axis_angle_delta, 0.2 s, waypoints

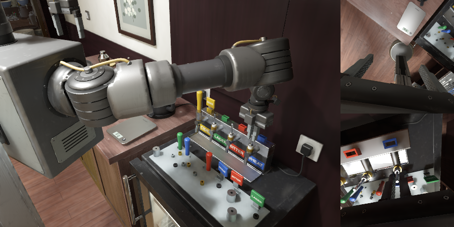R 550 -496 195, 0 0 -100, -39 -92 0, 11. L 384 187 560, 0 0 -100, 0 -100 0, 110. Base. Camera -229 -616 766, 72 45 -53, 50 -86 -4

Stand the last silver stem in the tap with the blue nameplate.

right position: 0.0 0.0 0.0; rotation: -0.43 -0.75 0.50 0.1; gripper: 3.2
left position: 0.0 0.0 0.0
base: 0.0 0.0 0.0
